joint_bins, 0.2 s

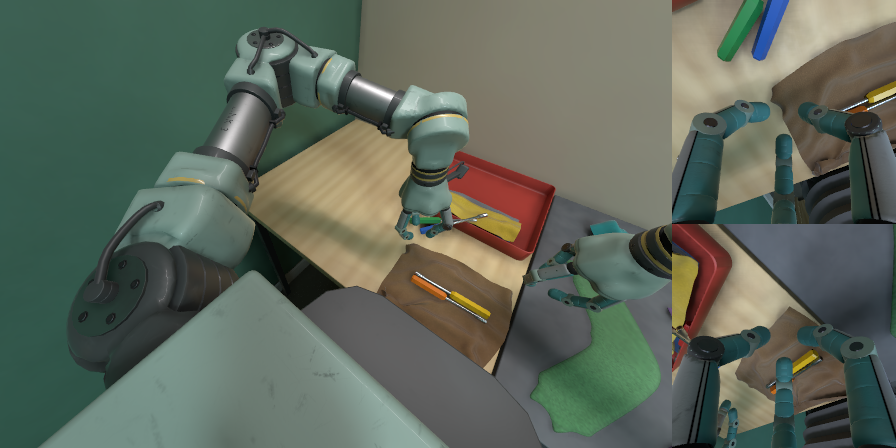R joints 98 42 -89 118 -118 96 38, 466 -130 99, 16 19 -97, -97 -15 -19, 31, tips 0 -24 147, 20 11 147, -20 12 147. L joints 107 36 -103 119 -109 86 -24, 443 106 84, 10 -13 -99, 14 -98 15, 32, tips 0 24 146, 20 -12 147, -21 -12 146. Torso joints 250. Base. Camera 85 49 481, 49 41 -77, 64 -77 0

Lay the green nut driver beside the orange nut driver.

128 128 128 128 128 128 128 56 128 128 128 128 128 128 128 128 128 127 132 126 120 134 122 89 57 128 128 128 128 128 128 128 128 128 128 128 128 128
